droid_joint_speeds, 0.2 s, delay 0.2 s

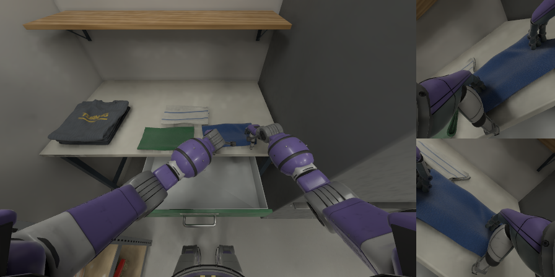R joints 34 23 -28 67 23 -45 14, 552 -226 821, 5 0 -100, 100 8 5, 86, tips 15 -4 124, 21 97 125, 4 98 125, -13 97 122. L joints 40 -1 -51 62 -9 -60 58, 518 -28 820, 6 1 -100, -100 -7 -6, 86, tips 15 3 125, 21 -98 125, 4 -98 126, -12 -97 121. Torso joints 540. Base. Head 0 52. Camera 78 0 1428, 62 0 -78, 0 -100 0

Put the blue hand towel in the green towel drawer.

[-0.26, 0.08, 0.05, 0.37, -0.11, -0.12, 0.16, 0.11, 0.000, 0.000, 0.000, 0.000, 0.000, 0.000, 0.000, 0.000, 0.000, 0.000, 0.000, 0.000, -0.31, 0.17, -0.14, 0.37, -0.54, 0.14, 0.31, 0.12, 0.000, 0.000, 0.000, 0.000, 0.000, 0.000, 0.000, 0.000, 0.000, 0.000, 0.000, 0.000, 0.000, 0.000, 0.000, 0.00, 0.00, 0.00]
